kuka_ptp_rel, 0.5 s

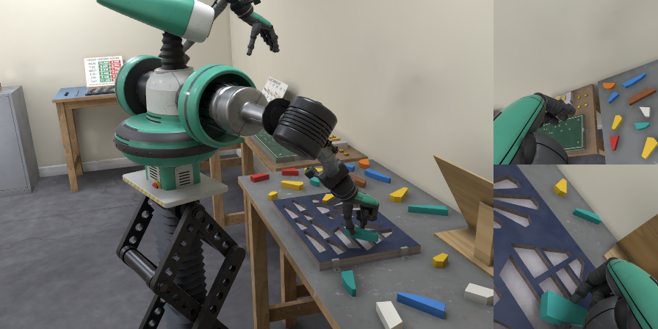R joints 59 98 -97 130 20 -34 71, 343 -349 917, 4 -1 -100, 100 2 4, 13, tips 15 26 124, 16 66 126, 6 44 68, -10 41 60, -21 40 55. L joints 100 48 -53 105 75 -108 48, 456 195 1358, 0 0 -100, -100 0 0, 96, tips 15 12 123, 21 -106 124, 4 -106 125, -13 -107 122, -28 -104 102. Torso joints 365. Base. Camera -585 -1166 1522, 54 78 -32, 81 -58 -5

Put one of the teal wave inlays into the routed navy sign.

R: PTP_REL {A1 -1.47, A2 -12.34, A3 6.42, A4 -3.39, A5 34.32, A6 6.27, A7 -54.97}
R: GRIP(0.0)
L: PTP_REL {A1 -0.01, A2 0.06, A3 0.03, A4 0.06, A5 0.03, A6 -0.01, A7 0.01}
